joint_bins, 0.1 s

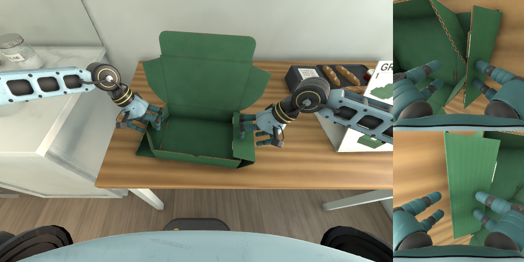R joints 72 70 -80 123 -87 67 148, 406 -176 61, 6 39 -92, 14 91 39, 54, tips 19 -35 118, 19 35 118, -19 35 118, -19 -35 117. L joints 107 53 -121 105 -64 58 122, 452 160 55, -6 -37 -93, 12 92 -38, 54, tips 19 35 118, 19 -35 118, -19 -35 118, -19 35 117. Torso joints 667. Base. Head 0 56. Camera 122 0 516, 56 0 -83, 0 -100 0

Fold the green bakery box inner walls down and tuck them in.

129 128 128 128 128 129 129 129 128 128 128 128 128 128 128 128 128 128 128 128 129 130 128 128 129 130 127 123 128 128 128 128 128 128 128 128 128 128 128 128 128 128 128 128 128 128
